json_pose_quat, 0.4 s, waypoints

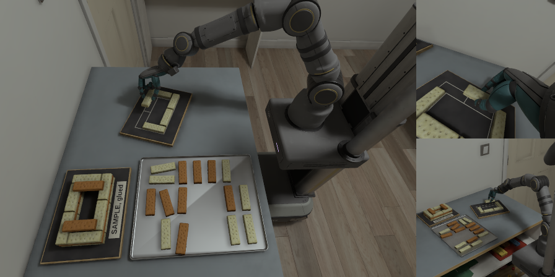R 636 -27 62, 15 40 -91, 96 -28 3, 11, tips 13 22 104, 13 55 106, 6 37 56. Base. Camera 498 519 631, -8 -55 -83, -100 6 6
{"arm": {"position": [0.636, -0.027, 0.062], "rotation": [0.116, -0.780, -0.587, -0.184], "gripper": 0.011, "thumb": [0.013, 0.022, 0.104], "index": [0.013, 0.055, 0.106], "middle": [0.006, 0.037, 0.056]}, "base": [0.000, 0.000, 0.000]}

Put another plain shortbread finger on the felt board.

{"arm": {"position": [0.636, -0.034, 0.048], "rotation": [0.115, -0.782, -0.584, -0.184], "gripper": 0.000, "thumb": [0.013, 0.028, 0.103], "index": [0.013, 0.048, 0.105], "middle": [0.006, 0.037, 0.057]}}
